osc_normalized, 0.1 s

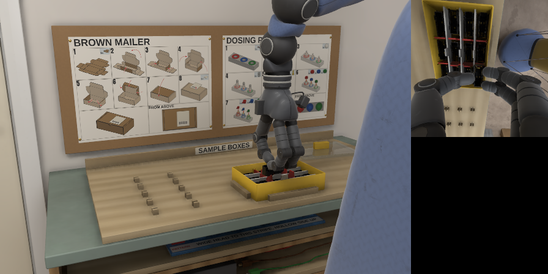R 546 -54 88, 0 1 -100, -100 6 0, 14, tips 0 -21 159, 15 15 161, -15 15 160. Base. Camera -125 426 364, 88 -41 -25, -42 -91 -1

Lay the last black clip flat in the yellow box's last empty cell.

[0.000, 0.000, 0.000, 0.000, 0.000, 0.000, 1.00, 0.000, 0.000, 0.000, 0.000, 0.000, 0.000, 0.000, 0.000, 0.000, 0.000, 0.000, 0.000]
